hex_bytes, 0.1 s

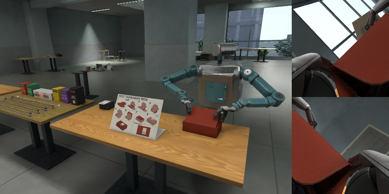R 332 585 1433, 2 82 -57, 2 -57 -82, 55, tips 15 12 125, 21 83 126, 4 82 126. L 524 585 1308, -53 82 -21, 76 57 31, 63, tips 15 -10 125, 21 -88 126, 4 -88 126. Base. Camera 1451, -1 29 96, 100 3 0

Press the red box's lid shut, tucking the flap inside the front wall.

7FD7F97E68D67FC81A0008067C07F47FD8437F48008407FA8038027E77277ED7EA0008068537E38007CA7FB8007BE800800800800
